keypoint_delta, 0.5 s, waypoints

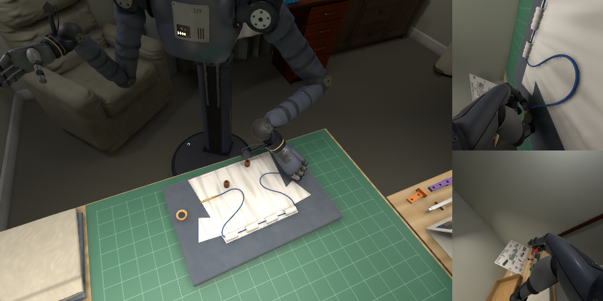R -540 416 554, 16 19 -97, -97 -12 -19, 96, tips 15 -12 123, 21 106 124, 4 106 125, -13 107 122, -28 104 102. L 254 790 517, 54 81 24, -41 0 91, 0, tips 18 -37 106, 19 -56 108, 6 -44 74, -10 -40 66, -21 -39 59. Base. Camera 817, 0 79 61, 100 0 0

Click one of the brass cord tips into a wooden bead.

R500500500 L500477500501501500501501500t501496497i501508497m500500497r500500497l500500497 B500500500
